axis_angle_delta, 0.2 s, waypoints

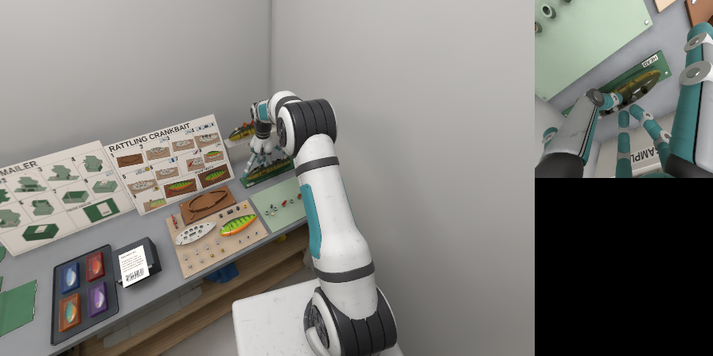R 715 9 95, 0 0 -100, 95 31 0, 18, tips 0 -17 147, 111 -36 131, 10 14 147, -10 14 147, -112 -36 130. Base. Camera 20 168 814, 63 -16 -76, -25 -97 0

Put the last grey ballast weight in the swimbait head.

position: -2.5 0.1 0.4; rotation: 0.00 0.00 1.00 16.0; gripper: 2.0; thumb: 0.0 0.0 -0.1; index: 0.2 0.0 -0.1; middle: 0.1 0.1 0.0; ring: -0.1 0.1 0.0; little: -0.1 0.0 -0.1
base: 0.0 0.0 0.0
